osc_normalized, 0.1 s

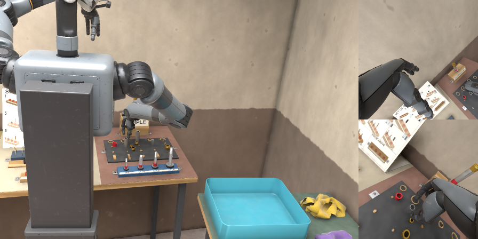R 624 -186 76, -3 7 -100, 93 37 0, 16, tips 17 24 124, 25 68 125, 6 44 75, -13 40 67. L 609 -21 575, 0 0 -100, -100 0 0, 96, tips 17 13 122, 29 -106 123, 6 -107 125, -18 -107 121. Camera -1084 -203 875, 92 -13 -38, -11 -99 9

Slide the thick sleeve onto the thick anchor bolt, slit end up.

[-0.001, -0.001, -0.049, 0.000, 0.000, 0.000, 0.67, 0.000, 0.000, 0.000, 0.000, 0.000, 0.000, 0.000, 0.000, 0.000, 0.000, 0.000, 0.000, 0.000, 0.000, 0.000, 0.000, 0.000, 0.000, -1.00, 0.000, 0.000, 0.000, 0.000, 0.000, 0.000, 0.000, 0.000, 0.000, 0.000, 0.000, 0.000]
